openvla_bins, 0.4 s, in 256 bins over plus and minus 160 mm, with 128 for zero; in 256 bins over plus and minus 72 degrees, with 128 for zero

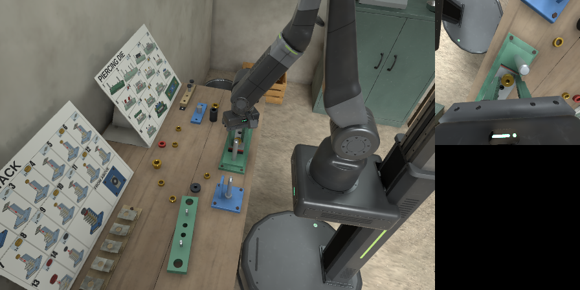R 69 -18 1027, -6 71 70, -92 22 -31, 35. Base. Camera 775, 6 -71 -70

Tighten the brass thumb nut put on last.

129 128 128 134 66 67 80 128 128 128
